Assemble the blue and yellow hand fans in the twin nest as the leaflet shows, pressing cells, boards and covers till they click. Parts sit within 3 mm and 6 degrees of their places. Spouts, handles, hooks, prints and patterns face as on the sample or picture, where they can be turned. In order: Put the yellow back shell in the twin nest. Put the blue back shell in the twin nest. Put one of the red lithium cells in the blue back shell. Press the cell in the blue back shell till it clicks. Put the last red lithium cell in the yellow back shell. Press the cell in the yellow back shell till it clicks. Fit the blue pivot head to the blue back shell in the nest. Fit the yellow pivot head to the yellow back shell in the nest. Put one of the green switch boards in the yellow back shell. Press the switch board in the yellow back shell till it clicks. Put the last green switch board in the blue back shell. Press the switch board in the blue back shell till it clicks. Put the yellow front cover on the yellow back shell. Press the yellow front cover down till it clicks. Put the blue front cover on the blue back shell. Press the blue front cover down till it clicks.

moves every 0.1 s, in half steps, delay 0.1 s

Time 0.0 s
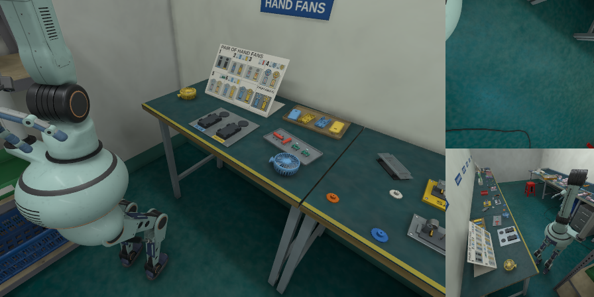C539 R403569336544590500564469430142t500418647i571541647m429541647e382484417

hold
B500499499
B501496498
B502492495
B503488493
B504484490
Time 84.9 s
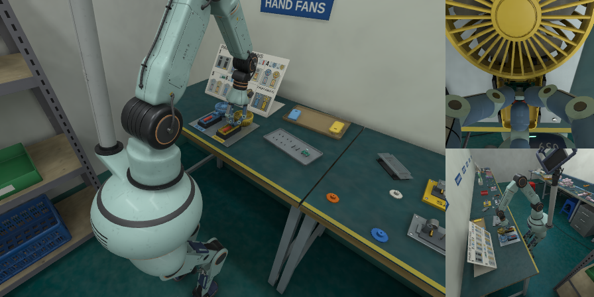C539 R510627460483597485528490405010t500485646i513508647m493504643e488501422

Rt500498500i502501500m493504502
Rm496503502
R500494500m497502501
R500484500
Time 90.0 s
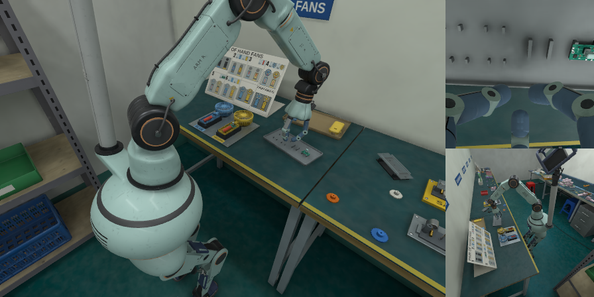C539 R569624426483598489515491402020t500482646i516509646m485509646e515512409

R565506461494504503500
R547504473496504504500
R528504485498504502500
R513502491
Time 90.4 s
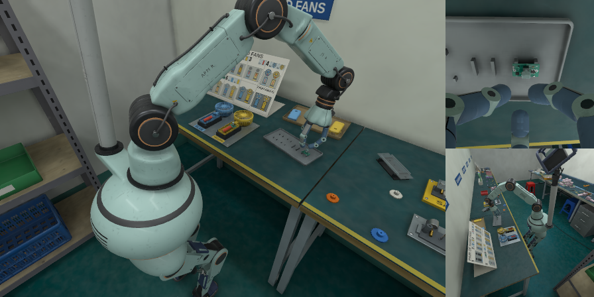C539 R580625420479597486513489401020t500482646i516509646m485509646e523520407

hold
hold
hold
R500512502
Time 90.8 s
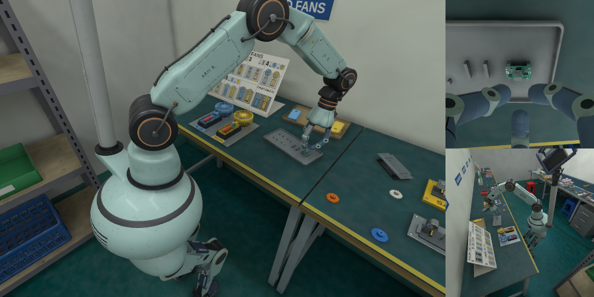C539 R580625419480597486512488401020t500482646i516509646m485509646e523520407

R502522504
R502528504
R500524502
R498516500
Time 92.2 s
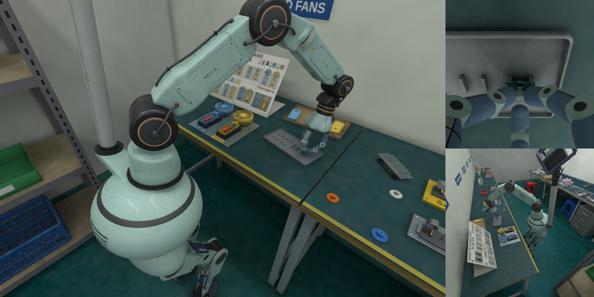C539 R580631420480597486512488401008t500487646i510507646m491505645e525523408

R500484500t500504499m503498499
R489472509500498500500t500504498
R465462524
R441460540498498500500t500504498i497495498
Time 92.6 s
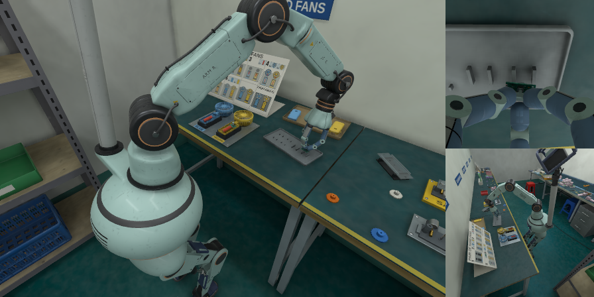C539 R577626422480597486513488402005t500488646i509507646m494503644e521518408

R422468552498496500500
R413476559500496502500
R409480562500496502500
R408484564
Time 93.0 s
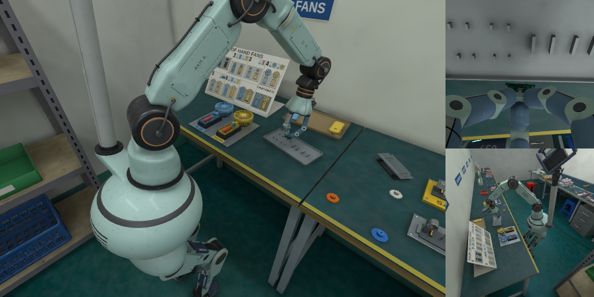C539 R559620435480597484516488402005t500488646i510507646m494503644e509509413

R409486562500496500500
R409488562502496500500
R409486562502496502500
R408486564500496502500
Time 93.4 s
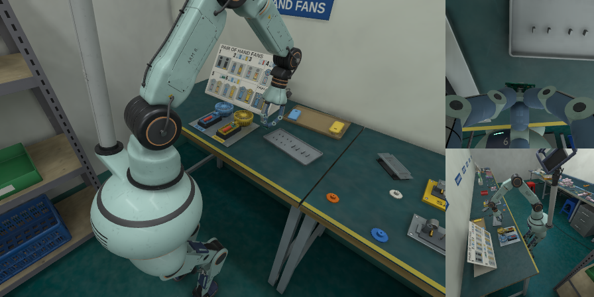C539 R539617448481597484519488403005t500488646i510507646m494503644e498503416

R409488562500494502500i497494498
R409488562
R409488560500496502500
R409486562500494500500
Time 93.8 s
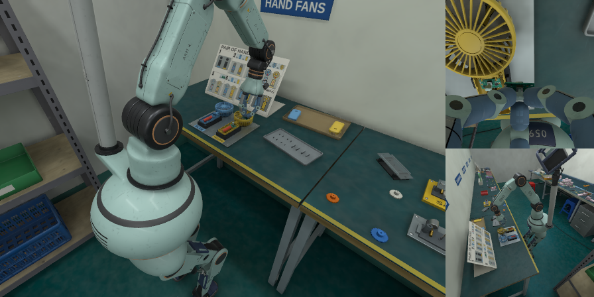C539 R519614462481597483523487403005t500488646i510506646m494503644e488500420

R409488562
R409496562502496502500
R409506562502496502500
R419520555
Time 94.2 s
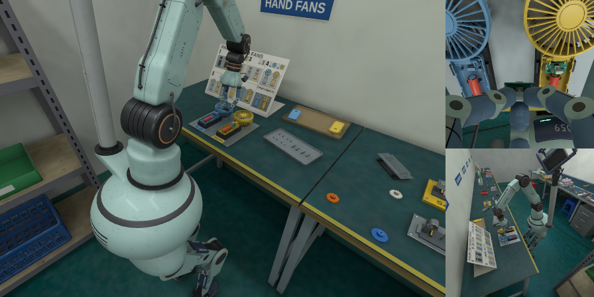C539 R499613475482597482526488404005t500488646i510506646m494503644e481500425

R435538545500498500500
R459544528502496502500
R481538512502496502500
R496522504i496494497
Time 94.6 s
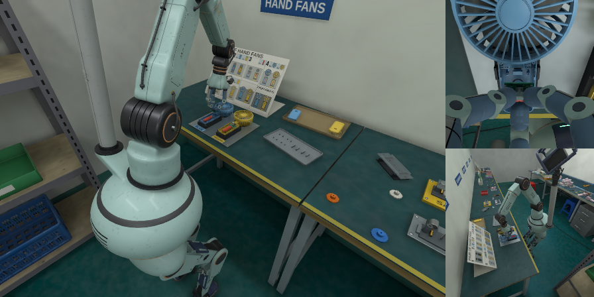C539 R488621482482597482529488405005t500488646i510506646m494503644e479504432

R500510500
hold
hold
hold
R498506498498496498500
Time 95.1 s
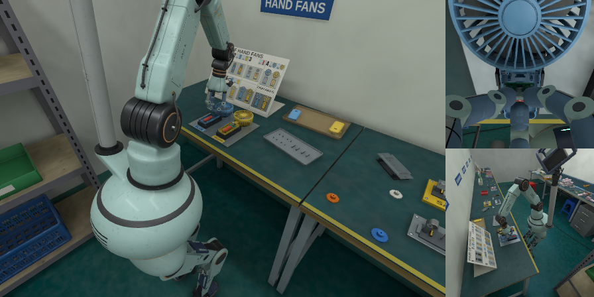C539 R488623482482597482529488405005t500488646i510506646m494503644e480504432

R496514498499492494500
R496518498
R498516498
R500510498
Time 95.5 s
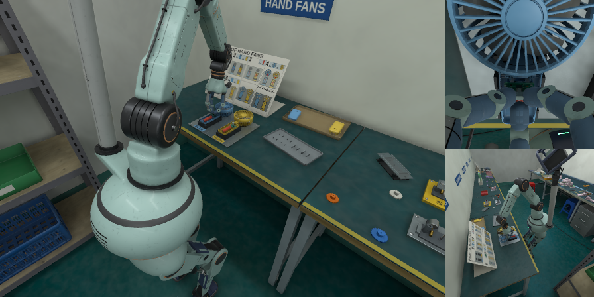C539 R488625481485597481532487406005t500488646i510506646m494503644e479505434

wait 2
Rt500503499i497496498
Rt500501500i499498499
Rt500499500i501501500m499501500
Rt500497500i503502500m497502500
Rt500496500i504502500m496503500
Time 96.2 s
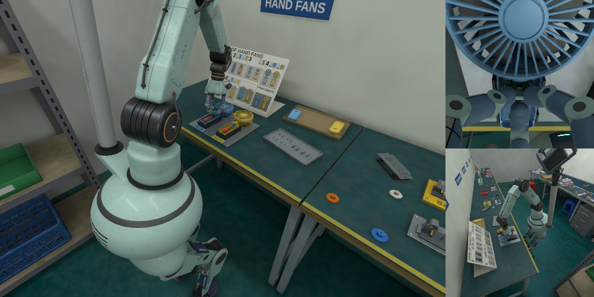C539 R488626481485597481532487406007t500486646i511507646m494503644e479505434

hold
Ri503501500m495503501
Rt500499500i502501500m495503502
R500498500t500499500m495502502
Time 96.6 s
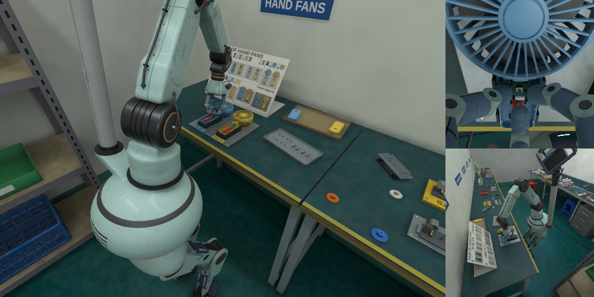C539 R488626481485597481532487406016t500483646i515509646m489507644e479505434

R500490500m496502502
R500482500
R500476500
R500476500
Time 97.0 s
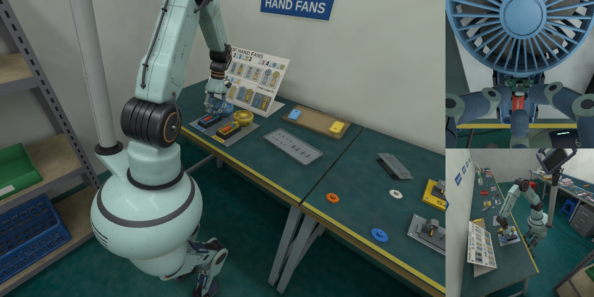C539 R488624481485597481532487406020t500482646i516509646m485509646e479504432

R500484500
hold
hold
hold
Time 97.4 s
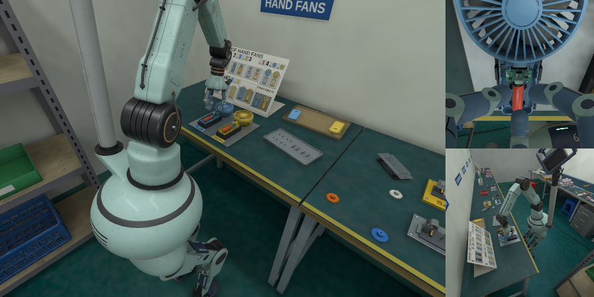C539 R488621481485597481532487406020t500482646i516509646m485509646e478503431

R502500502504500496500t500504500i496498500m504498500
R504502504511500491500
R502504502515500488500t500504500i496498500m504498500
R502504502517500488500t500504500i496497500m504497500
R502506500519500488500t500504500i496497500m504497500
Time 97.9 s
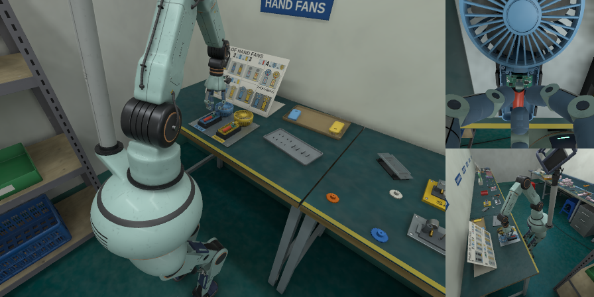C539 R489622482492599490531493405012t500487646i512507647m488507647e476500428

R500506500517498488500t500504500i496497500m504497500
R498510500513498491500t500504500i495497500m505498500
R500514500507500495500t500504500i495498500m505498500
R500518500t500504500i496498500m504498500
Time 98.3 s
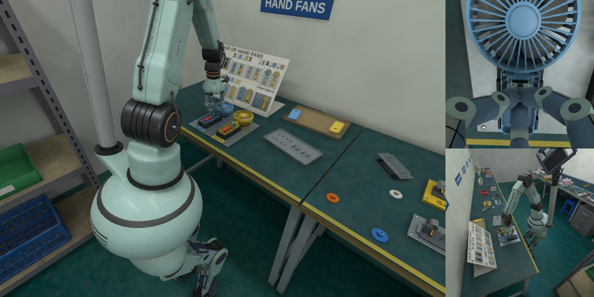C539 R489623482499600501531501405001t500491647i507504647m493504647e475498425

R500520500t500504498i494497497m506497497
R498522498t500506497i492495495m509495495
R498526498
hold
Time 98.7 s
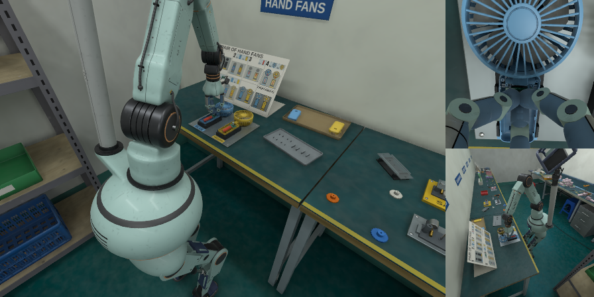C539 R489625482500600502531501405000t500493646i506503646m495503647e475498426

R498524498
hold
hold
R498516498t500504498i493496497m506496496
R498506498t500499499i498499499m501499498
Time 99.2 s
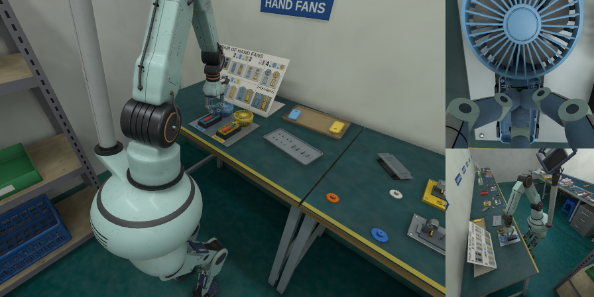C539 R489625482500600502531502405000t500493646i506503646m495504647e475498426

R498490498t500494500i504503500m495502499
R498472500t500493500i506504500m493504500
R498468500
R500476500i504502501m496502501
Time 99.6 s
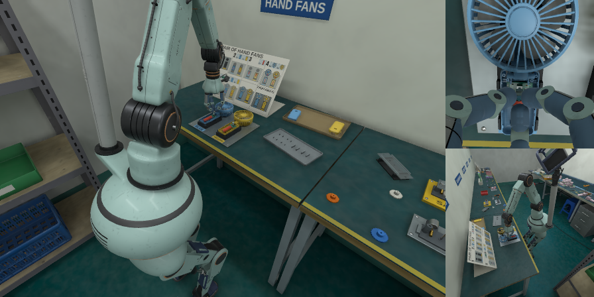C539 R489620482500600501531501405011t500486646i511506646m489507646e474497423

R502488500
hold
R500500500
hold
R500498500t500494501i506503500m494503500
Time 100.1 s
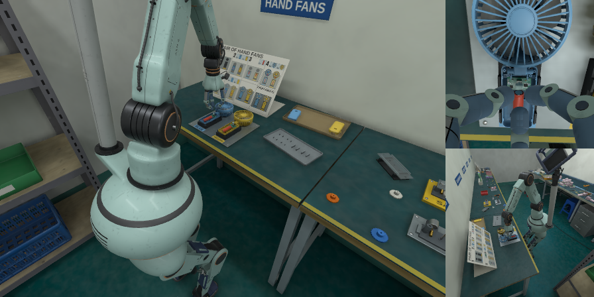C539 R489619482500600501531501405013t500485646i513507647m487507647e474496422

R506490499502504500500t500482501i516509500m484509500
R514482498504508500500t500479500i518511500m482511500
R539482496506512501500m486508500
R567484493506514503500
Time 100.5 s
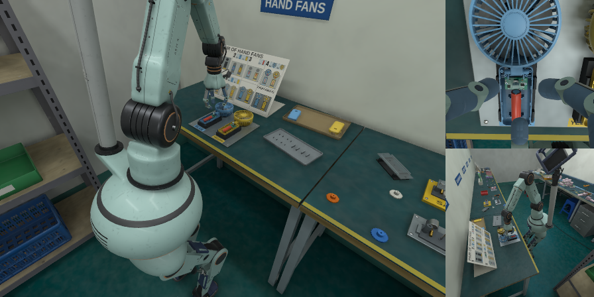C539 R493616482499600504526504403053t500465647i529517647m471517647e474495419

R594492490506516503500
R606500490506516501500
R610506490508518501500
R610508488508520501500
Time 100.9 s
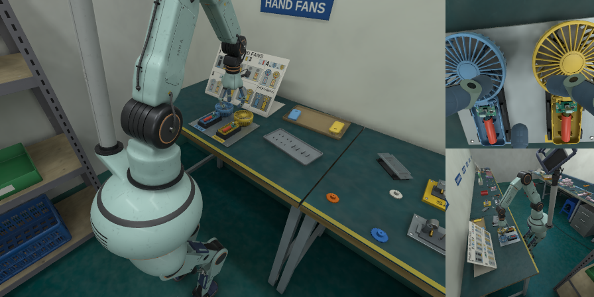C539 R515615480498600509513509401058t500463646i532519647m468518647e482497419

R612510486510520499500
R610512488510522499500
R608512488510522499500
R610512488510524497500
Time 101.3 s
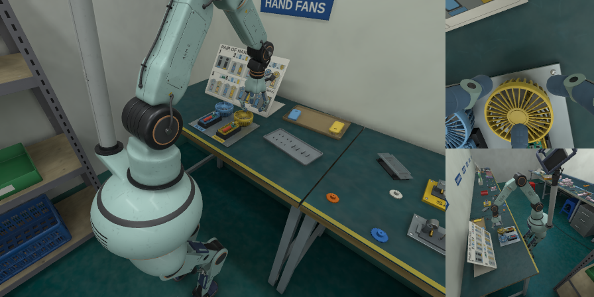C539 R539617477499599516497516401058t500463646i532519647m468518647e493502419

R610512488510524497500
R610512488510524497500
R610510488510524497500
R610510488510524497500
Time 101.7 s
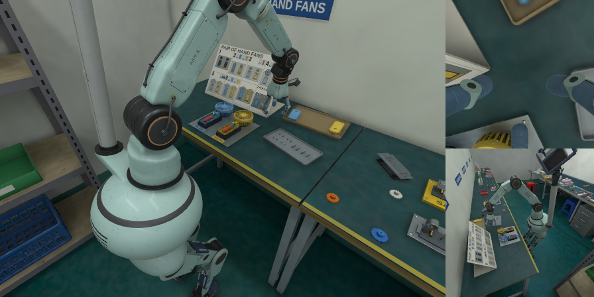C539 R563620475504597524480524405058t500463646i532519647m468518647e504509419

R608512490511524495500
R608512490511524495500
R608512490509524495500
R610512488509522495500
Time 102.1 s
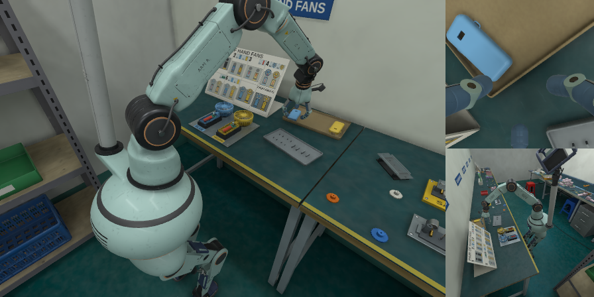C539 R587622473511595529464531412058t500463646i532519647m468518647e516519418

R610512488509520495500
R608512490509520495500
R608512492507520493500
R608512492507518493500
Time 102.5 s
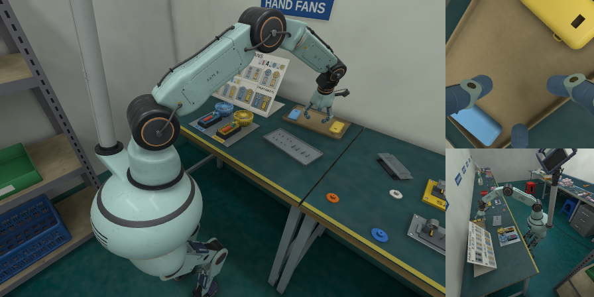C539 R612624470518593532452537420058t500463646i532519647m468518647e528534417

R595510493507516495500
R581508493507516495500
R559506495505514494500
R535504496504510496500
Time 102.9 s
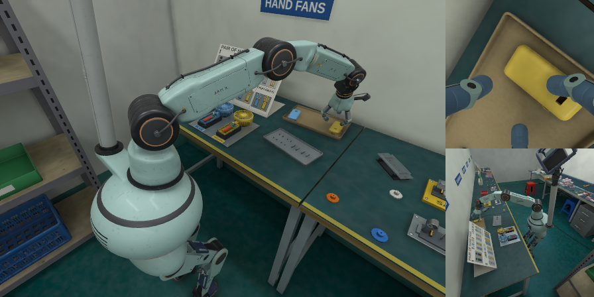C539 R629626469524591534445541428058t500463646i532519647m468518647e536551415

R514500500
R504502500500502498500
R502500502
hold
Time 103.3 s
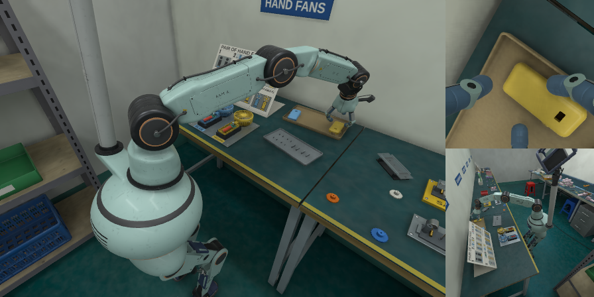C539 R632626469526590534444543429058t500463646i532519647m468518647e537553415

hold
R500508502
R500516504
R500526504500500498500
R498532504
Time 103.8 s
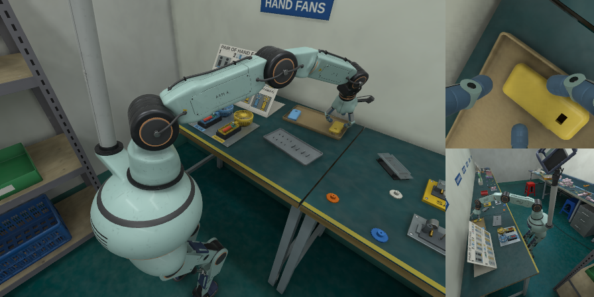C539 R632628469527590534444543429058t500463646i532519647m468518647e537554416

R496524504
R493512505
R498506502
R502504498i501501500
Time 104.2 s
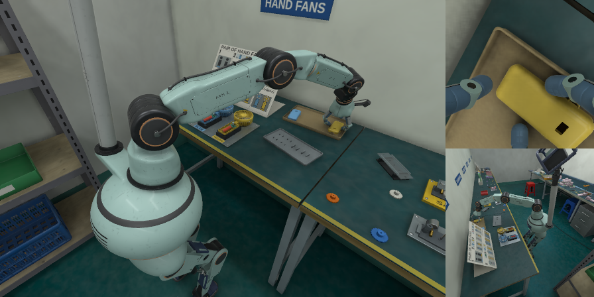C539 R631632470527590534444544429057t500463646i531517646m468518647e537554416

hold
Ri502502500
hold
Ri503502501
Rt500505500i497499501m505498500
hold
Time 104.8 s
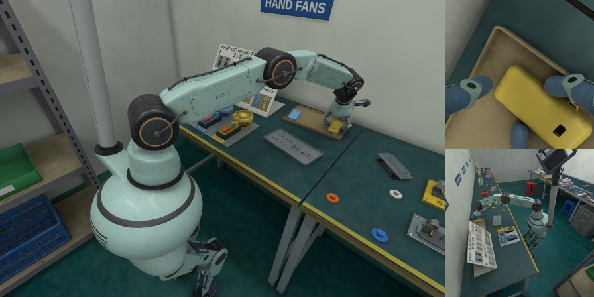C539 R631632470527590534444543429057t500463646i531517646m468518646e537555416

Rt500505500i496498500
Rt500501500i499499500m501500500
Rt500501500i497498499m503499499
hold
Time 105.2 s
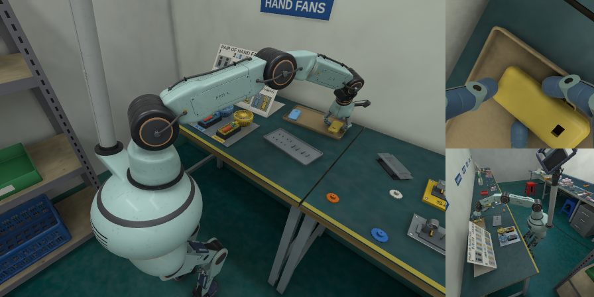C539 R631632470527590534444543429049t500468646i528516647m471516647e537555416

Rt500502500i495498499m505498499
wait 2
Rm504499499
hold
R500492500
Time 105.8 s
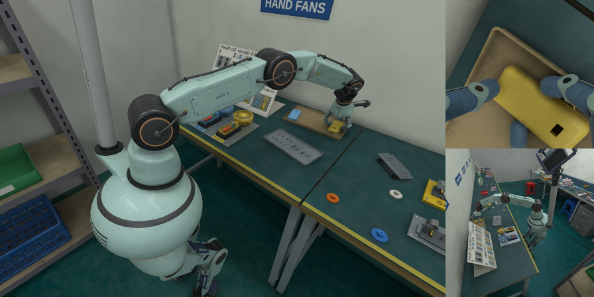C539 R631633470527590534444543430046t500470646i528514646m472515646e537555416

R500482500
R500478500
R500480500
hold
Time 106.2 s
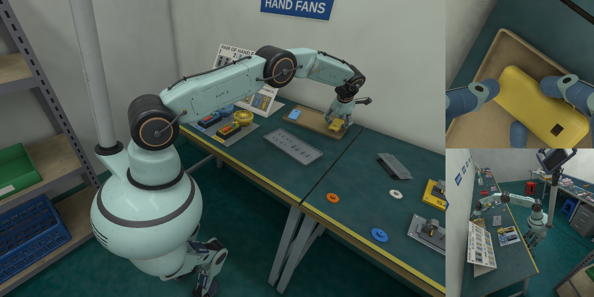C539 R631629470527590534444544430046t500470646i528514647m472515646e536553416

R500496500
hold
hold
R490498499500486500500
R476496497500470500500
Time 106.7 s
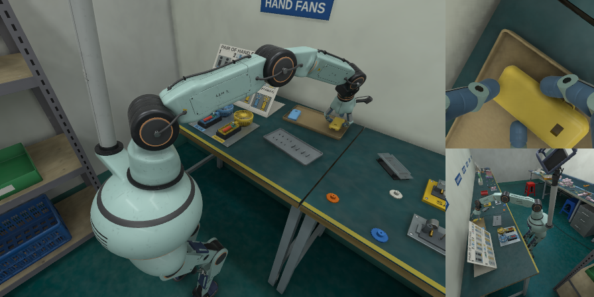C539 R630628470526590535447543427046t500470646i528514647m472515646e536552415

R455494493500460500500
R433492490500454502500
R413488488500448502500
R401488487500442502500
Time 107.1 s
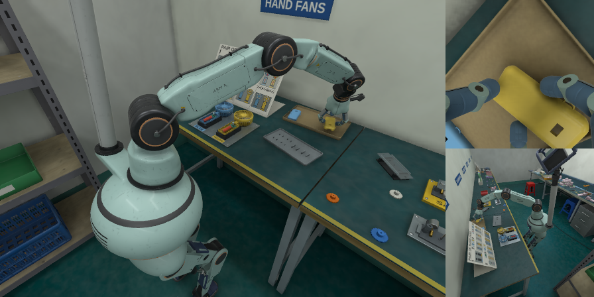C539 R619627468515590541469543415046t500470646i528514647m472515646e534544414

R393486486500436502500
R393486486500432502500
R395486488500428502500
R395486488498424502500
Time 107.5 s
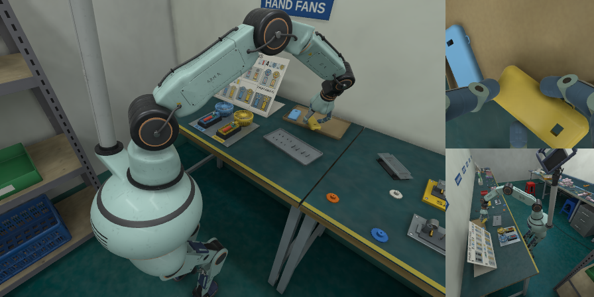C539 R593623465492590542519543412046t500470646i528514647m472515646e526527412

R395486488498422502500
R392486490498420502500
R395486488498418502500
R395486488498418504500
